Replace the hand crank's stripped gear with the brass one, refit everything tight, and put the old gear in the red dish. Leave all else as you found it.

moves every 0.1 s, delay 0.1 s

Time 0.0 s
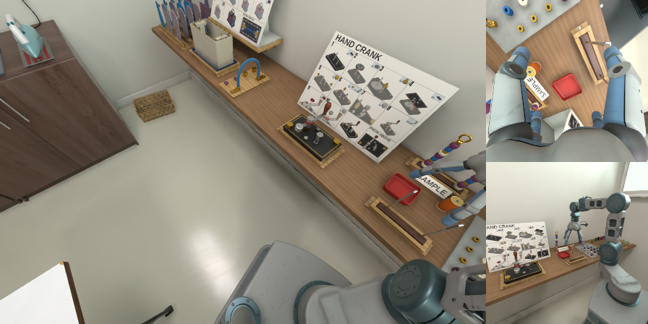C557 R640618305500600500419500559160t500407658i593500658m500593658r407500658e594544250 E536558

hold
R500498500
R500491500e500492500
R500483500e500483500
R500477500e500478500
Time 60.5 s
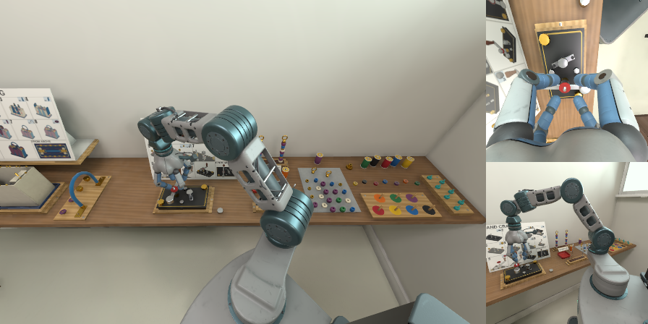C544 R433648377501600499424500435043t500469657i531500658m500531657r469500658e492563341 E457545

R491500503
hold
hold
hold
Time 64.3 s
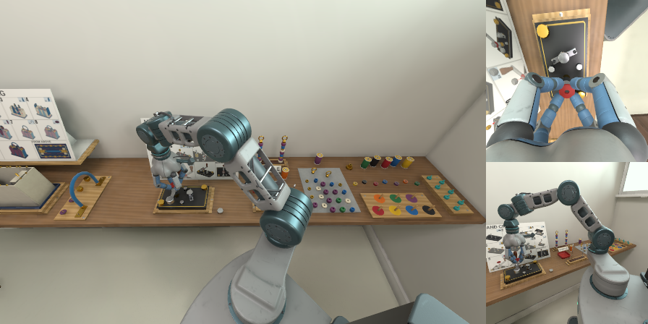C544 R431652377500600500424500435023t500479656i521500658m500521657r479500657e490565342 E457545

R542501487499497500500
R546504486e536490483
R547506486500498499500t500507497
R546509486500497499500
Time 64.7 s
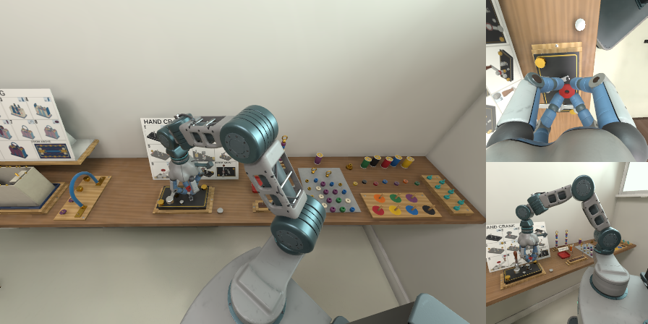C544 R450652371499600500426500433023t500479656i521500658m500521657r479500657e503559335 E457545

R545511486t500508497m500488494r514500494
R542514487499498500500t500507497r513500494
R537515488500498500500
R528517491500498499500m500489495
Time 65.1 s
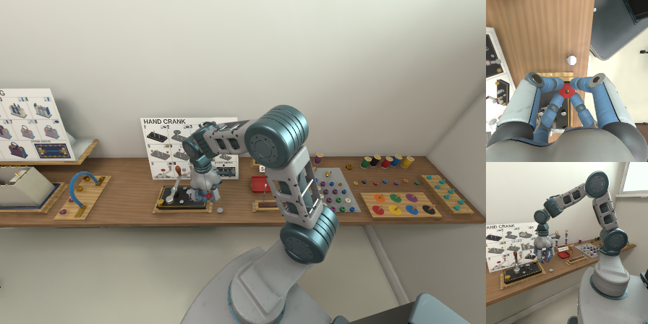C544 R466657366500600500428500430023t500479657i521500658m500521657r479500657e516555328 E457545

R520517494
R512514497
R505510499
R501505500
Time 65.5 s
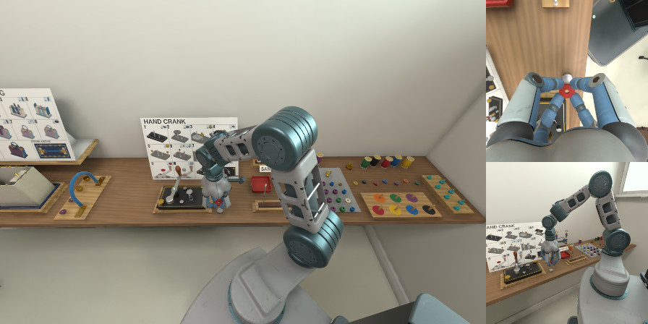C544 R476664363500600500430500429023t500479657i521500658m500521657r479500657e519555326 E457545

R500502500
hold
hold
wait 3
R500509500
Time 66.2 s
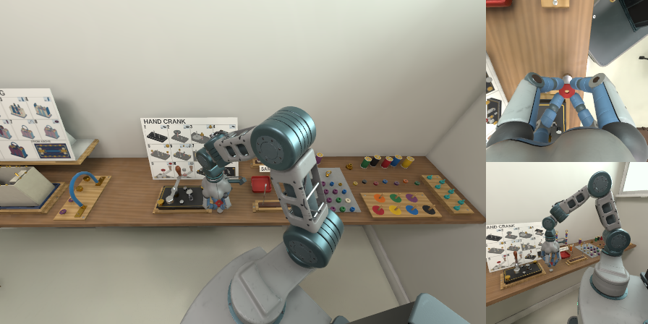C544 R476665363500600500429500429023t500479657i521500658m500521657r479500657e519555327 E457545

R500519500
R500522500e492510505
R500520500t500508497i485499493m500488495r513499494
R500516499t500509497i483499492m500486494r515499493
